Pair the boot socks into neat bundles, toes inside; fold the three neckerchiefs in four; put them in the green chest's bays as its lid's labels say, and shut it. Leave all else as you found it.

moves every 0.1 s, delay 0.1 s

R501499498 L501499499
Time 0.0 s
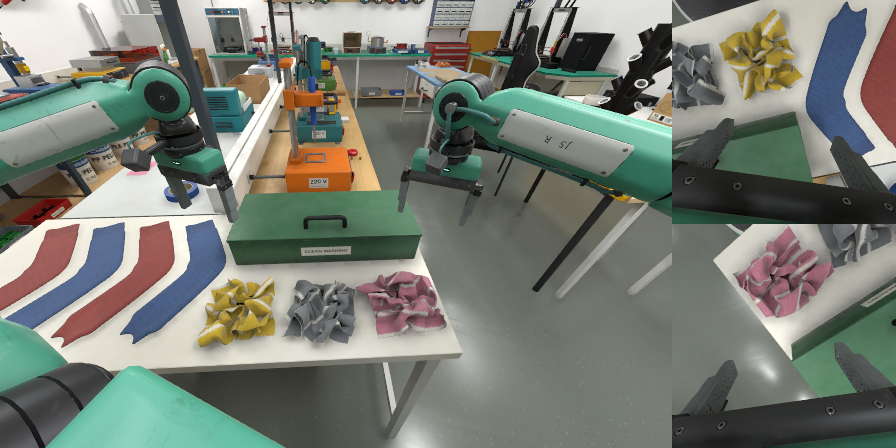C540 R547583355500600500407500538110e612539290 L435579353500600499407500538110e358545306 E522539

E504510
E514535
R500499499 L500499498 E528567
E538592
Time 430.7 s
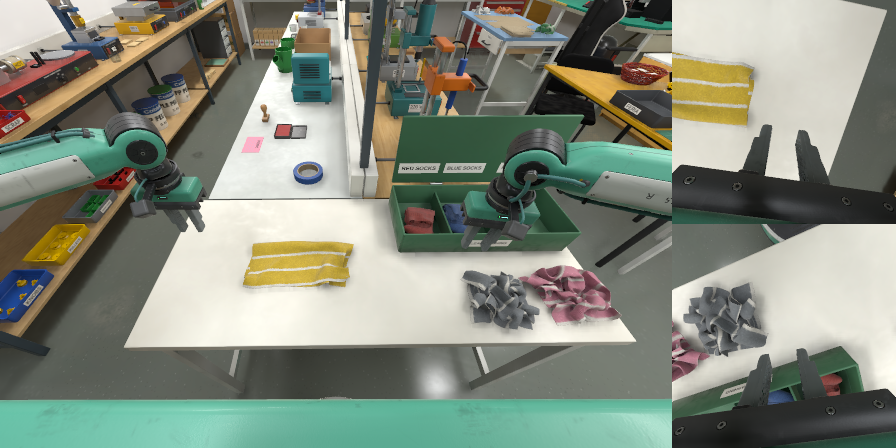C549 R572613332500600500401500516032e649548281 L417613343499600500400499500028e348554282 E500549

R482502502500498499500
R475503504500498499504
R468505506500498500500
R462506507500498501503e476496534
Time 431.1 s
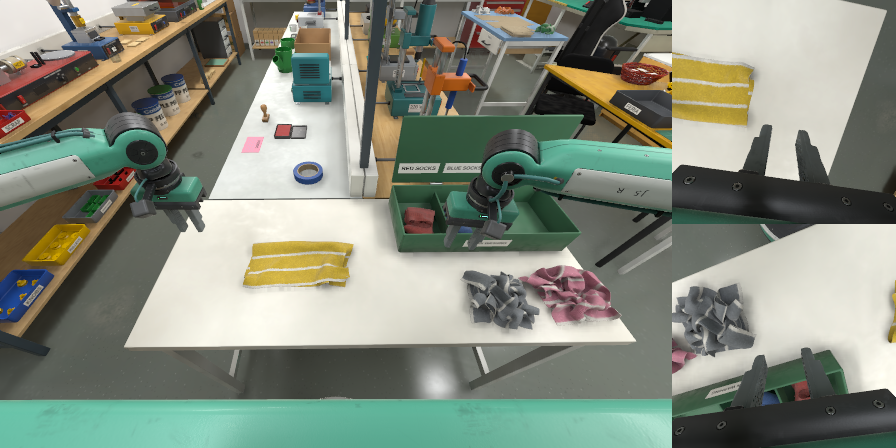C549 R563615333501600500401501514039e645547287 L417613343499600500400499500028e348554281 E500549

R456506507500498500500
R452507508501498500504
R448508509501498500500
R447509510500498500503e456503540
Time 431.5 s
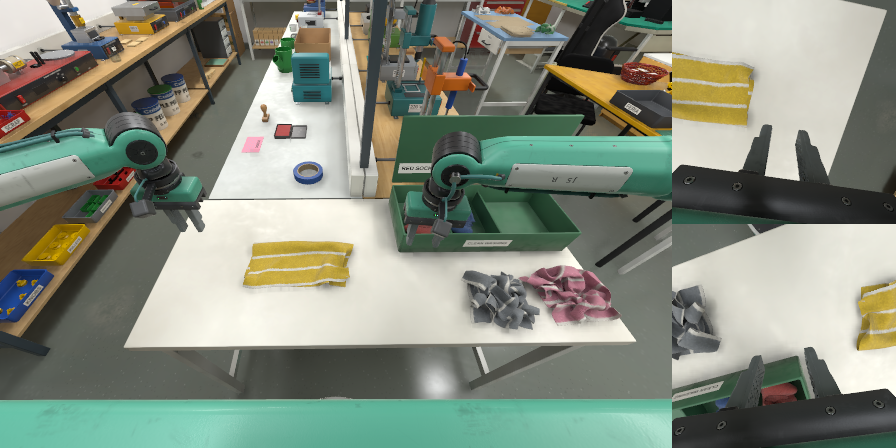C549 R541619338501600500401501510046e627547308 L417613343499600500400499500028e348554281 E500549

R446510510500498501500e452503537
R446511509500498501504e452506533
R447511509500498500500e449506530
R448511509501498500504
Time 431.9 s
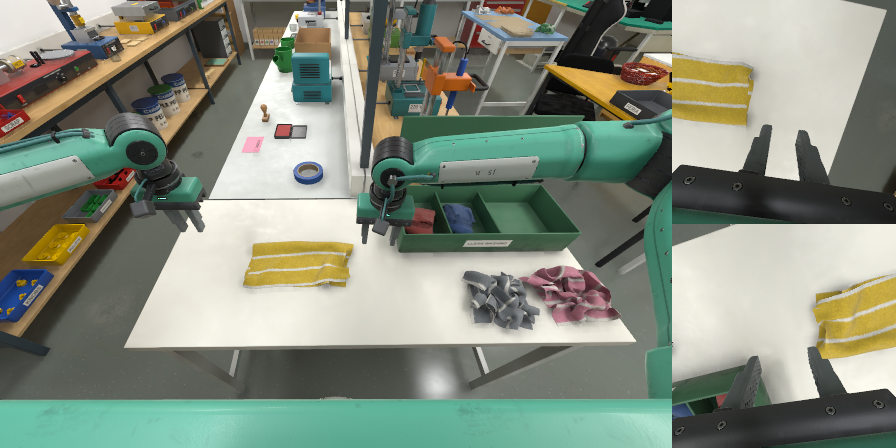C549 R517624342501600499400501507053e606548323 L417613343499600500400499500028e348554281 E500549

R452511508501498501500
R456511508501497501503
R461511507
R466512506500498501503
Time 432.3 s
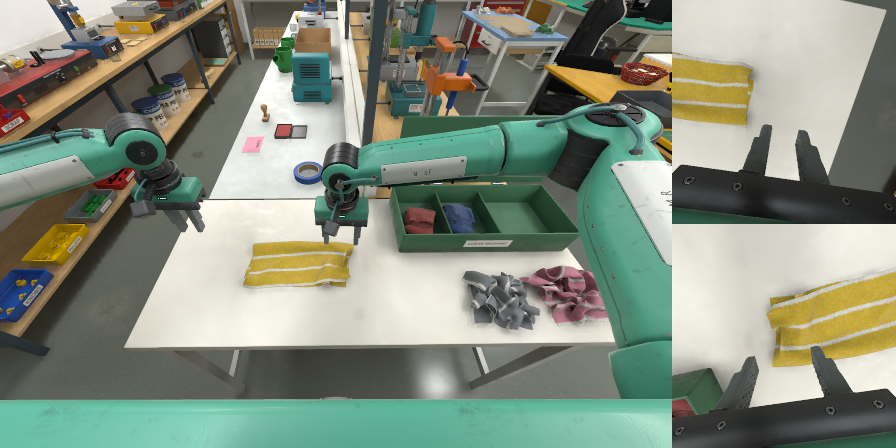C549 R497629346501600500400501504060e587553331 L418613343499600500400499500028e348554281 E500549

R470513504500498501500
R472515503
R474516503501499500500
R475518503500499500504
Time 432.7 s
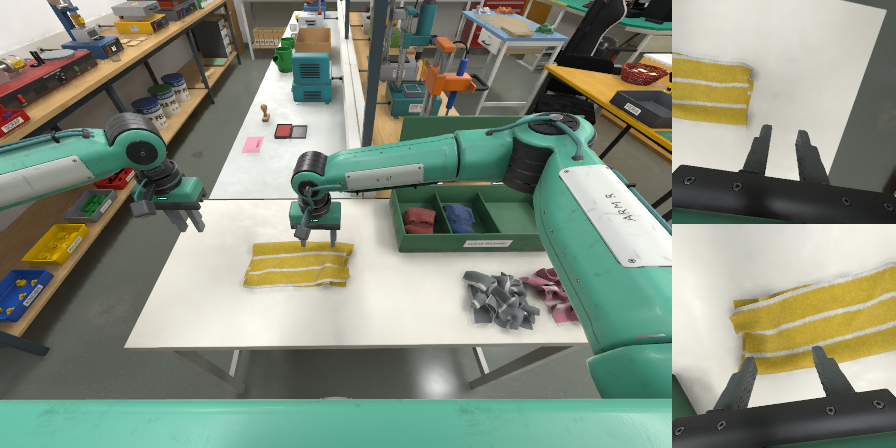C549 R484636348501600500400501502063e573558333 L418613343499600500400499500028e348554281 E500549

R477519504500499500500
R480520503501499501503
R485518501501499501500
R490517500500499500500
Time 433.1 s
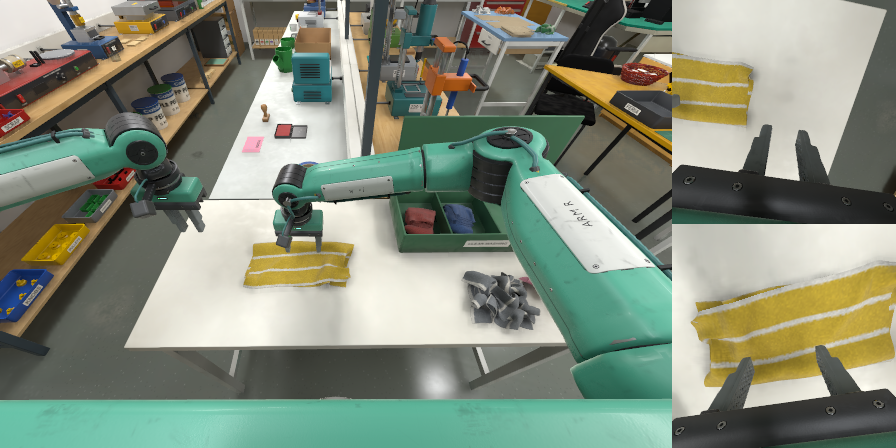C549 R476645349500600500400500500070e564564334 L418613343500600500400500500028e349554281 E500549

R495517500500499500500
R498517499
R500515499
R500514499
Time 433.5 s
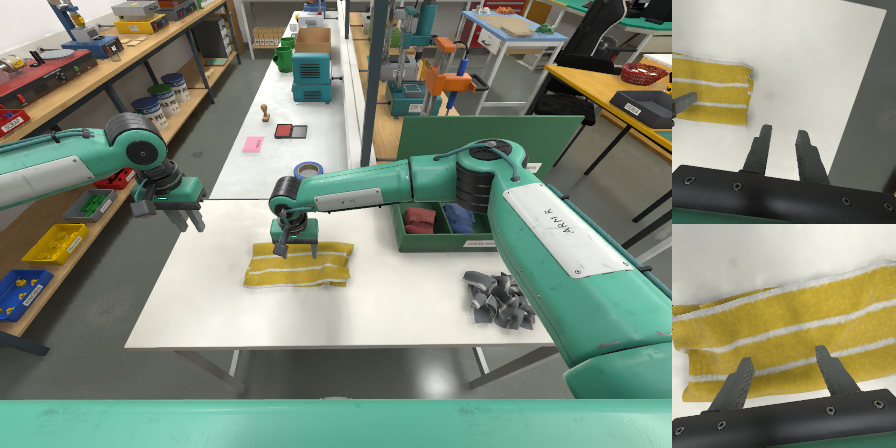C549 R474651350501600500400501499070e561568333 L418613343500600500400500500028e349554281 E500549

R500512499
R500507499
R501503499
hold
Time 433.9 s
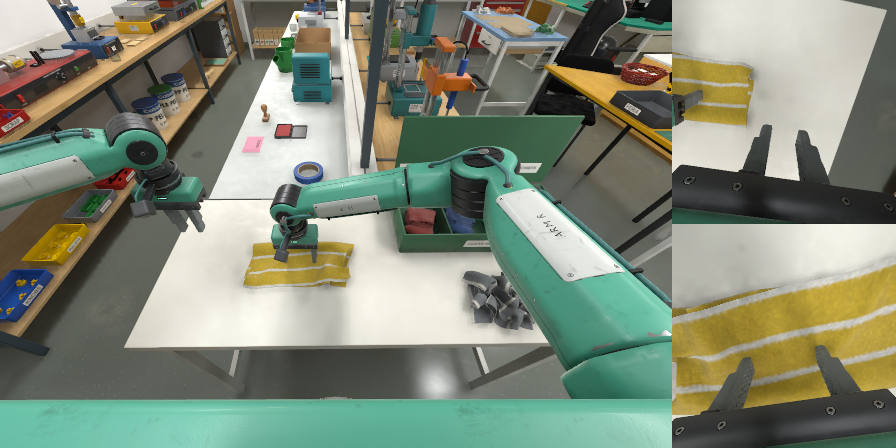C549 R473656350501600500400501499070e560571333 L418613343500600500400500500028e349554281 E500549

R501499499
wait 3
R502499499
R503499499
hold
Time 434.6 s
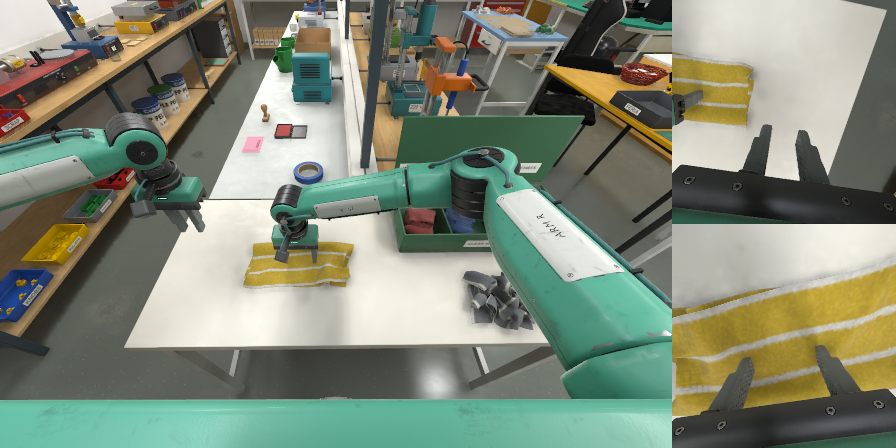C549 R474656350501600500400501499070e560571333 L418613343500600500400500500028e349554281 E500549

hold
hold
R500501499
R500502500501500501500
hold
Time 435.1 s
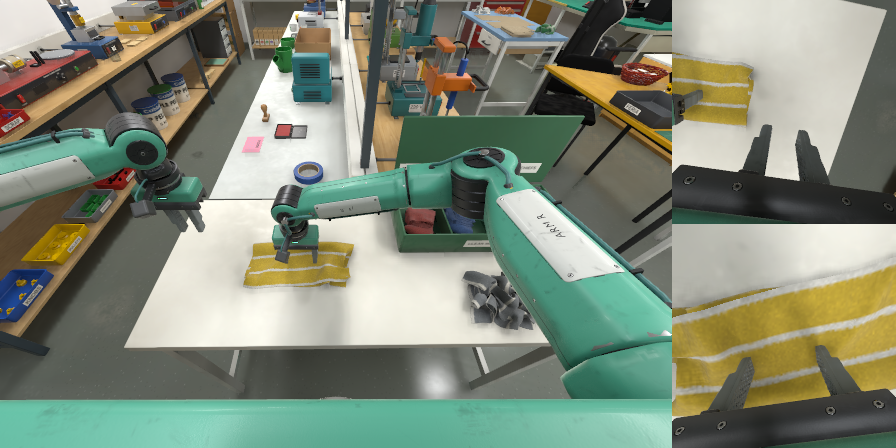C549 R474657350500600500400500499070e561571333 L418613343500600500400500500028e349554281 E500549

R501500499
hold
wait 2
R501500499
R501502499
